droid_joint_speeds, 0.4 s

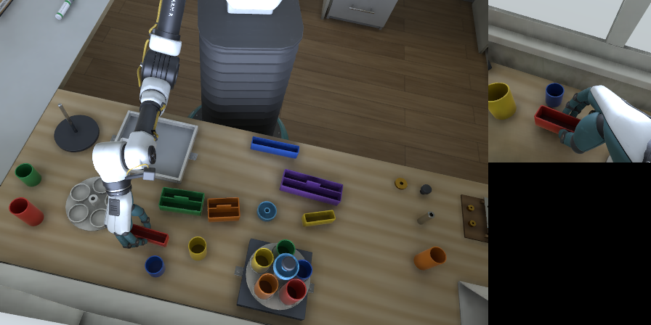R joints 37 15 70 23 -62 21, 656 -308 813, 14 38 -91, 94 -33 0, 24, tips 15 28 124, 24 66 125, 7 66 125, -10 40 63, -21 40 57. Torso joints 314. Base. Camera 938 -143 1737, -46 10 -88, 6 99 8

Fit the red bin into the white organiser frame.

[0.11, 0.05, 0.32, -0.01, -0.41, 0.14, 0.91, 0.000, 0.000, 0.000, 0.000, 0.000, 0.000, 0.000, 0.000, 0.000, 0.000, 0.000, -0.007, -0.001, -0.001, -0.005, 0.000, 0.000, 0.000, 0.000]
